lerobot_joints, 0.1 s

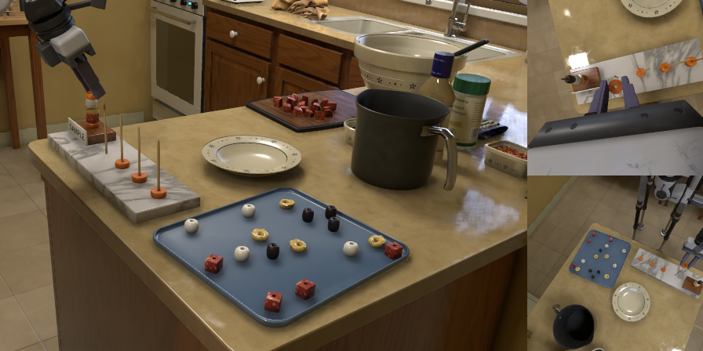R joints -87 87 54 115 87 98 -21, 662 217 150, 47 -6 -88, -13 -99 0, 24. Torso joints 566. Camera 142 -720 466, 66 63 -41, 71 -70 7
{"j1.pos": -86.6, "j2.pos": 87.3, "j3.pos": 53.8, "j4.pos": 115.1, "j5.pos": 86.8, "j6.pos": 97.6, "j7.pos": -20.7, "grip.pos": 22, "t1.pos": 565.7}

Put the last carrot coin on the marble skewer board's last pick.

{"j1.pos": -85.9, "j2.pos": 87.4, "j3.pos": 54.2, "j4.pos": 114.5, "j5.pos": 87.2, "j6.pos": 97.3, "j7.pos": -20.7, "grip.pos": 0, "t1.pos": 565.7}
